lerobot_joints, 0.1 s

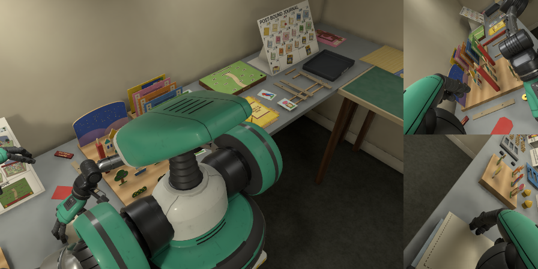R joints 72 4 -83 88 69 -57 -9, 372 216 33, 0 0 -100, 0 100 0, 89, tips 15 -7 124, 24 98 125, 6 97 126, -10 40 66, -22 39 60. L joints 50 51 -5 92 104 -100 -48, 485 291 260, 7 -26 -96, -23 93 -27, 96, tips 15 12 123, 21 -106 124, 4 -106 125, -13 -107 122, -28 -104 102. Torso joints 228. Base. Camera -331 274 992, 56 -47 -68, -65 -76 0
{"right_j1.pos": 72.5, "right_j2.pos": 3.5, "right_j3.pos": -83.5, "right_j4.pos": 88.3, "right_j5.pos": 69.4, "right_j6.pos": -57.1, "right_j7.pos": -9.1, "right_grip.pos": 93, "right_thumb_x.pos": 15.0, "right_thumb_y.pos": -6.7, "right_thumb_z.pos": 124.4, "right_index_x.pos": 23.6, "right_index_y.pos": 97.9, "right_index_z.pos": 125.4, "right_middle_x.pos": 6.0, "right_middle_y.pos": 96.6, "right_middle_z.pos": 125.6, "right_ring_x.pos": -10.1, "right_ring_y.pos": 39.9, "right_ring_z.pos": 65.9, "right_little_x.pos": -21.6, "right_little_y.pos": 38.6, "right_little_z.pos": 59.6, "left_j1.pos": 49.9, "left_j2.pos": 51.1, "left_j3.pos": -4.7, "left_j4.pos": 92.3, "left_j5.pos": 104.0, "left_j6.pos": -100.0, "left_j7.pos": -47.5, "left_grip.pos": 100, "left_thumb_x.pos": 15.0, "left_thumb_y.pos": 12.0, "left_thumb_z.pos": 123.1, "left_index_x.pos": 21.1, "left_index_y.pos": -105.7, "left_index_z.pos": 124.2, "left_middle_x.pos": 4.0, "left_middle_y.pos": -106.2, "left_middle_z.pos": 125.3, "left_ring_x.pos": -12.5, "left_ring_y.pos": -106.9, "left_ring_z.pos": 121.5, "left_little_x.pos": -28.1, "left_little_y.pos": -104.4, "left_little_z.pos": 102.2, "t1.pos": 227.9, "forward.pos": 0.0, "left.pos": 0.0, "turn_left.pos": 0.0}

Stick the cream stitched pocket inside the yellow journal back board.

{"right_j1.pos": 72.4, "right_j2.pos": 3.9, "right_j3.pos": -83.4, "right_j4.pos": 88.7, "right_j5.pos": 69.5, "right_j6.pos": -57.2, "right_j7.pos": -9.2, "right_grip.pos": 75, "right_thumb_x.pos": 15.0, "right_thumb_y.pos": 5.7, "right_thumb_z.pos": 126.4, "right_index_x.pos": 23.7, "right_index_y.pos": 93.0, "right_index_z.pos": 126.5, "right_middle_x.pos": 6.0, "right_middle_y.pos": 95.9, "right_middle_z.pos": 125.6, "right_ring_x.pos": -10.1, "right_ring_y.pos": 39.9, "right_ring_z.pos": 62.9, "right_little_x.pos": -20.6, "right_little_y.pos": 39.2, "right_little_z.pos": 57.1, "left_j1.pos": 49.9, "left_j2.pos": 51.1, "left_j3.pos": -4.7, "left_j4.pos": 92.3, "left_j5.pos": 104.0, "left_j6.pos": -100.0, "left_j7.pos": -47.5, "left_grip.pos": 100, "left_thumb_x.pos": 15.0, "left_thumb_y.pos": 12.0, "left_thumb_z.pos": 123.1, "left_index_x.pos": 21.1, "left_index_y.pos": -105.6, "left_index_z.pos": 124.2, "left_middle_x.pos": 4.0, "left_middle_y.pos": -106.2, "left_middle_z.pos": 125.3, "left_ring_x.pos": -12.6, "left_ring_y.pos": -106.9, "left_ring_z.pos": 121.5, "left_little_x.pos": -28.2, "left_little_y.pos": -104.4, "left_little_z.pos": 102.2, "t1.pos": 228.0, "forward.pos": 0.3, "left.pos": 0.0, "turn_left.pos": 0.0}
